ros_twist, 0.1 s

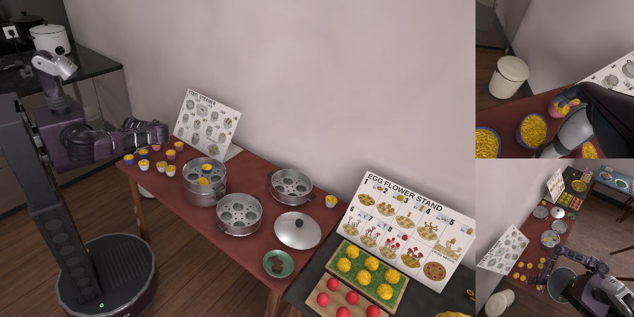R 372 225 92, 0 -1 -100, 71 70 -1, 76, tips 13 -5 104, 20 83 106, 5 84 105, -8 34 55, -18 33 50. Base. Camera 20 -1142 1044, 47 64 -61, 83 -56 4

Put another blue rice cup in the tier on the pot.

twist: {linear: {x: -0.001, y: 0.001, z: -0.122}, angular: {x: 0.00, y: 0.00, z: 0.00}}
gripper: {position: 0.067}
thumb: {thumb_x: 0.000, thumb_y: 0.000, thumb_z: 0.000}
index: {index_x: 0.000, index_y: 0.000, index_z: 0.000}
middle: {middle_x: 0.000, middle_y: -0.010, middle_z: 0.000}
ring: {ring_x: 0.000, ring_y: 0.000, ring_z: 0.000}
little: {little_x: 0.000, little_y: 0.000, little_z: 0.000}
cmd_vel: {linear: {x: 0.000, y: 0.000}, angular: {z: 0.00}}
